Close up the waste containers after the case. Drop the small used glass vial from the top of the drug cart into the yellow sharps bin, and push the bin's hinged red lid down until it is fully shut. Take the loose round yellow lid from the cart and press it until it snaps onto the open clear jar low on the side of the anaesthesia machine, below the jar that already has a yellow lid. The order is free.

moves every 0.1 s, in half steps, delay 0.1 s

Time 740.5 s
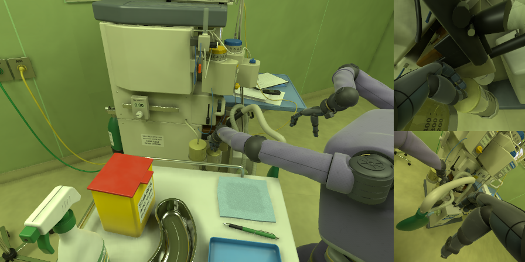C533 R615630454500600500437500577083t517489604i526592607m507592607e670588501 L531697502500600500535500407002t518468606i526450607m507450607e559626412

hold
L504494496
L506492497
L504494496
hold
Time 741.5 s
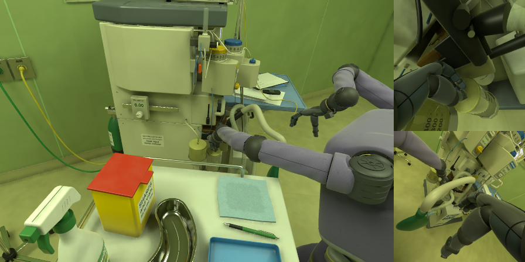C533 R615630454500600500437500577083t517489604i526592607m507592607e670588501 L532697501500600500535500407002t518468605i526450606m507450606e559625412

L504514498
L504510496
hold
hold
Lt498495499i500503499
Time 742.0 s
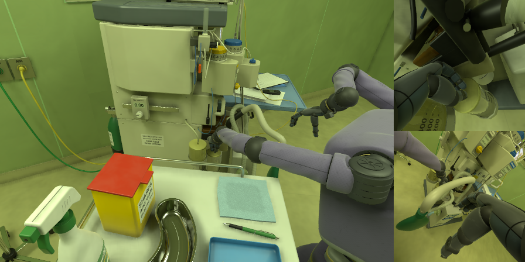C533 R615630454500600500437500577083t517489604i526592607m507592607e670588501 L532699502500600500535500406002t518468605i526450606m507450606e560627413

L504498496t498496499i500502499
Lt500499500i500501500m500501500
Lt500502500i500499500m500499500
L504496496t500504500i500497500m500497500
Lt500506500i500494500m500494500
Lt499512500i500491500m500489500
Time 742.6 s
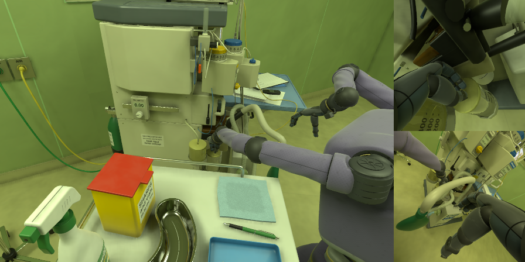C533 R615631454500600500437500577083t517489604i526592607m507592607e670588501 L532699502500600500535500407005t518469606i526449606m507449606e560627413

Lt499510500m500490500
Li500494500
Lt499507500i500495500
Li500495500
Lt499506501i500495501m500494501
